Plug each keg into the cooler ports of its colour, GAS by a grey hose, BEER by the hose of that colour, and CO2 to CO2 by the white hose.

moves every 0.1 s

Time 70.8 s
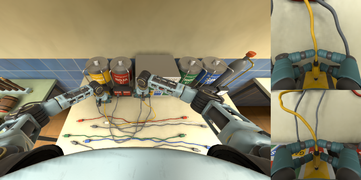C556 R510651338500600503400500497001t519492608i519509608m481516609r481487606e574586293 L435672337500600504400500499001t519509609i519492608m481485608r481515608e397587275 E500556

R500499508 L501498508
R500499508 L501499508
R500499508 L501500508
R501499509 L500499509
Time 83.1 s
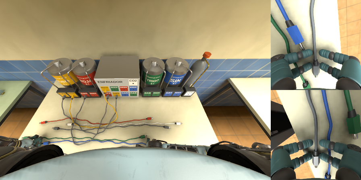C556 R521681252500600500522500598010t519488608i519514608m481516608r481484608e595606245 L332680256500600500474500403011t519513609i519486609m481483609r481516609e372562242 E500556

Rt500504501i500496501 Lt500495500i500505500
Rt500504501i500496501r500499501 Lt500496501i500504501
Rt500504501i500496501 Lt500496501i500504501m500499501r500501501
Rt500504501i500496501 Lt500496501i500504501
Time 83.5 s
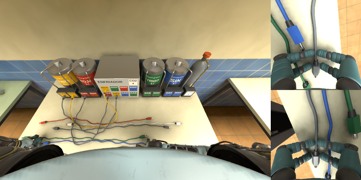C556 R521680252499600500522500598002t519492609i519511609m481517609r481482609e595606245 L332681256500600500474500403002t519508609i519489609m481483608r481517608e372562242 E500556

Rt500501500i500495500 Lt500495501i500502501
R501504501t499502499i500497498m500496499r500504499 Lt500499499i500502499m500502499r500498499
Rt499504497i500493495m500492496r500508496 Lt500496497i500507496m500507497r500493497
R501504500500500499500t499506496i500490493m500489494r500511494 Lt500494495i500511493m500511494r500489494
